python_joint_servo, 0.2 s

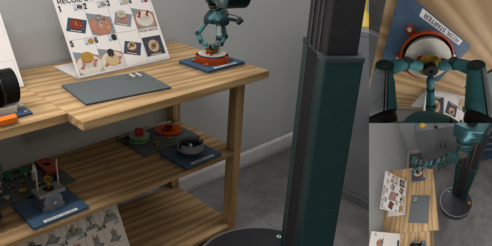R joints 76 37 58 -27 -82 -116, 181 -500 66, 13 12 -98, 74 65 18, 33, tips 0 -25 136, 22 12 137, -22 13 137. Torso joints 782. Base. Camera 351 1373 555, -3 -92 -40, -100 3 2
arm.servo_j([1.320, 0.648, 1.021, -0.464, -1.437, -2.029])
arm.gripper.move(0.033)
arm.move_thumb(0.000, -0.025, 0.136)
arm.move_index(0.022, 0.012, 0.137)
arm.move_middle(-0.022, 0.013, 0.137)
torso.move(0.782)
base.move(0.000, 0.000, 0.000)

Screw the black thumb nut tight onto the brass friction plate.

arm.servo_j([1.343, 0.592, 1.123, -0.279, -1.275, -2.552])
arm.gripper.move(0.034)
arm.move_thumb(0.000, -0.026, 0.136)
